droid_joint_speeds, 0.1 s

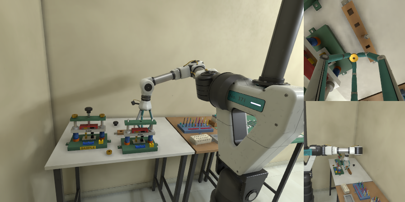R joints 73 119 -92 118 -91 69 -32, 214 -536 59, 0 0 -100, -86 -51 0, 24, tips 0 -19 199, 15 8 199, -16 9 199. Torso joints 358. Base. Camera 445 305 515, -30 -91 -28, -96 28 10

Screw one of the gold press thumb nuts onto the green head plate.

[0.07, 0.10, 0.27, 0.08, 0.14, 0.31, -1.24, 0.95, 0.000, 0.011, -0.005, -0.015, -0.005, -0.005, 0.020, -0.010, -0.005, 0.005, 0.000, 0.000, 0.00]
